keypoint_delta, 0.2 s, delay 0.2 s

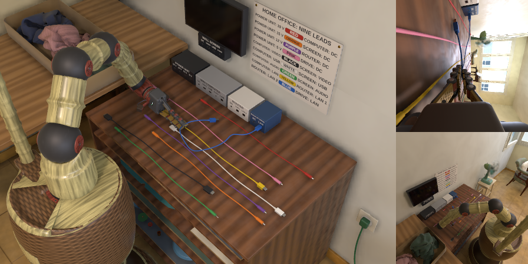R -97 1330 1362, 68 22 -70, 15 -98 -16, 2. Base. Camera 2063, -2 71 70, 100 2 0

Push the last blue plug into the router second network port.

R500498500497514502502487498 B500500500
